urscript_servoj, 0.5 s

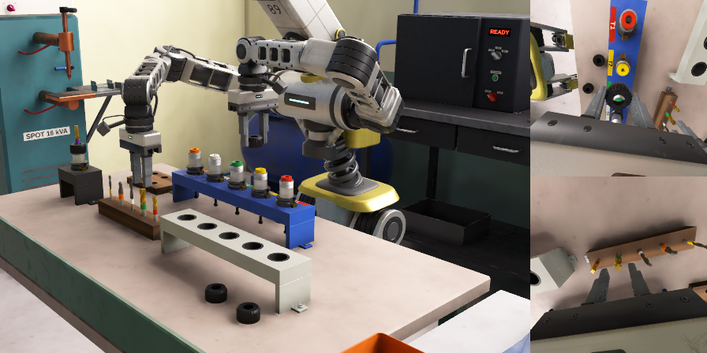R joints 108 17 -111 71 -68 82 -133, 529 -89 124, 0 0 -100, 4 -100 0, 35. L joints 120 27 -91 117 -60 90 -6, 306 56 215, -1 1 -100, 100 -9 -1, 41. Torso joints 346. Base. Camera 1236 1234 561, -61 -74 -28, -77 63 0
servoj([1.8928, 0.3027, -1.9313, 1.2413, -1.1920, 1.4354, -2.3261]) # right
rq_move(175) # right
servoj([2.0988, 0.4799, -1.5894, 2.0435, -1.0438, 1.5713, -0.0998]) # left
rq_move(159) # left
set_torso([0.346])
set_base([0.000, 0.000, 0.0000])

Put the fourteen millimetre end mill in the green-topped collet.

servoj([1.8884, 0.3027, -1.9324, 1.2351, -1.1943, 1.4340, -2.3370]) # right
servoj([2.0531, 0.2835, -1.6283, 1.9224, -1.1054, 1.4952, -0.0410]) # left
rq_move(183) # left
set_torso([0.347])
